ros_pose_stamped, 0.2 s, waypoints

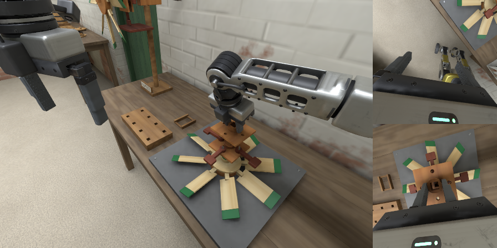R 539 25 212, 35 -21 -92, -52 -86 0, 34. L 278 294 376, 0 0 -100, 0 -100 0, 110. Base. Camera 121 29 537, 73 26 -63, 34 -94 0
right_pose: {position: {x: 0.5390, y: 0.0249, z: 0.2122}, orientation: {x: 0.943, y: -0.262, z: 0.198, w: 0.054}}
right_gripper: {position: 0.0344}
left_pose: {position: {x: 0.2777, y: 0.2940, z: 0.3763}, orientation: {x: -1.000, y: 0.000, z: 0.000, w: 0.000}}
left_gripper: {position: 0.1100}
base: {forward: 0.0000, left: 0.0000, turn_left: 0.000}

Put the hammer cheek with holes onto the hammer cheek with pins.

right_pose: {position: {x: 0.5373, y: 0.0254, z: 0.1970}, orientation: {x: 0.945, y: -0.251, z: 0.203, w: 0.053}}
right_gripper: {position: 0.0245}
left_pose: {position: {x: 0.2778, y: 0.2938, z: 0.3763}, orientation: {x: -1.000, y: 0.000, z: 0.000, w: 0.000}}
base: {forward: -0.0003, left: 0.0000, turn_left: 0.000}
